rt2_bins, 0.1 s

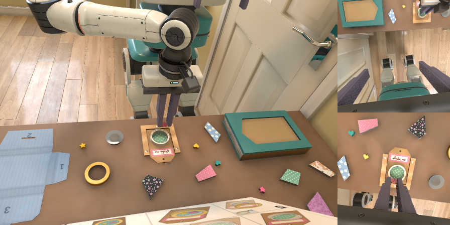R 501 -156 68, 0 0 -100, -8 -100 0, 15. L 319 20 310, 0 0 -100, 0 -100 0, 128. Camera 869 -306 509, -64 28 -71, 26 96 13

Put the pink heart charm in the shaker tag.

0 131 127 120 128 128 126 230 128 128 128 128 128 128 0
